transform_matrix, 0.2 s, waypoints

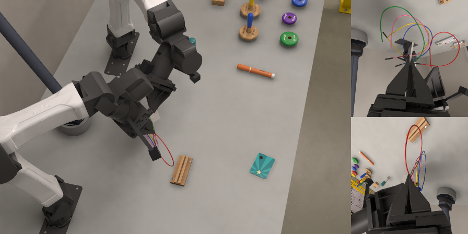R 286 -109 206, 16 42 -89, -55 -71 -44, 0. L 266 -22 180, -37 -63 -68, 65 -70 29, 2. Camera 544 -771 1278, -16 55 -82, 97 23 -4
right matrix: 0.819 -0.551 0.161 0.286 -0.562 -0.711 0.423 -0.109 -0.118 -0.437 -0.892 0.206; gripper: 0.000
left matrix: 0.660 0.653 -0.372 0.266 0.338 -0.700 -0.629 -0.022 -0.671 0.289 -0.682 0.180; gripper: 0.002

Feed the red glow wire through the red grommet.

right matrix: 0.819 -0.551 0.161 0.284 -0.562 -0.711 0.423 -0.108 -0.118 -0.437 -0.892 0.205
left matrix: 0.660 0.653 -0.372 0.266 0.338 -0.700 -0.629 -0.022 -0.671 0.290 -0.682 0.181; gripper: 0.000
